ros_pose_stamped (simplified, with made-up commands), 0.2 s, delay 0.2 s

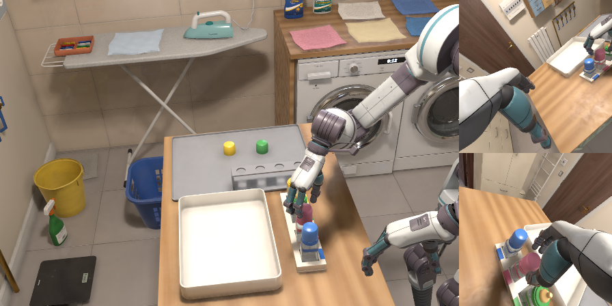R 589 -92 161, 2 -1 -100, 93 36 2, 59, tips 21 18 153, 34 98 154, 9 98 154. L 599 353 352, 1 0 -100, -87 50 0, 119, tips 21 14 152, 30 -130 154, 6 -130 154. Base. Camera 1194 942 1268, -27 -75 -60, -92 38 -6
right_pose: {position: {x: 0.5890, y: -0.0915, z: 0.1614}, orientation: {x: 0.565, y: 0.825, z: 0.003, w: 0.012}}
right_gripper: {position: 0.0590}
right_thumb: {thumb_x: 0.0212, thumb_y: 0.0183, thumb_z: 0.1528}
right_index: {index_x: 0.0340, index_y: 0.0975, index_z: 0.1545}
right_middle: {middle_x: 0.0094, middle_y: 0.0978, middle_z: 0.1543}
left_pose: {position: {x: 0.5994, y: 0.3534, z: 0.3523}, orientation: {x: -0.501, y: 0.865, z: 0.000, w: 0.004}}
left_gripper: {position: 0.1190}
left_thumb: {thumb_x: 0.0214, thumb_y: 0.0135, thumb_z: 0.1519}
left_index: {index_x: 0.0299, index_y: -0.1296, index_z: 0.1536}
left_middle: {middle_x: 0.0058, middle_y: -0.1301, middle_z: 0.1545}
base: {forward: 0.0000, left: 0.0000, turn_left: 0.000}

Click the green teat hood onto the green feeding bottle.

right_pose: {position: {x: 0.5772, y: -0.1587, z: 0.2000}, orientation: {x: 0.573, y: 0.820, z: 0.000, w: 0.009}}
right_gripper: {position: 0.0601}
right_thumb: {thumb_x: 0.0213, thumb_y: 0.0176, thumb_z: 0.1528}
right_index: {index_x: 0.0340, index_y: 0.0981, index_z: 0.1545}
right_middle: {middle_x: 0.0095, middle_y: 0.0983, middle_z: 0.1542}
left_pose: {position: {x: 0.5993, y: 0.3534, z: 0.3519}, orientation: {x: -0.501, y: 0.865, z: 0.000, w: 0.004}}
base: {forward: 0.0000, left: 0.0001, turn_left: 0.000}
